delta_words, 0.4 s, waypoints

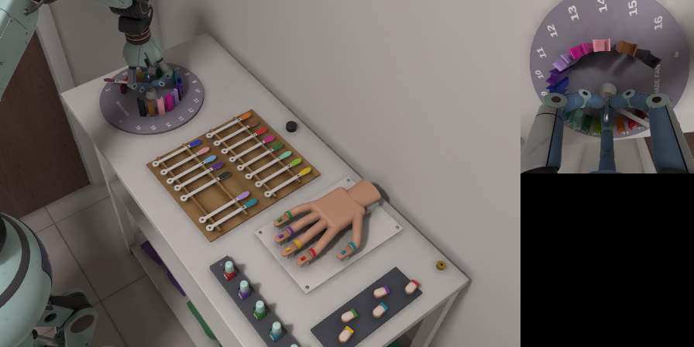R -277 988 1108, 3 100 0, -99 3 12, 10, tips 0 -14 132, 11 6 133, -11 6 133. Base. Camera 1829, 0 77 64, 100 0 0

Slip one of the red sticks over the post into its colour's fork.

R down 5 close 10t500502498i495498497m504499497 B500500500
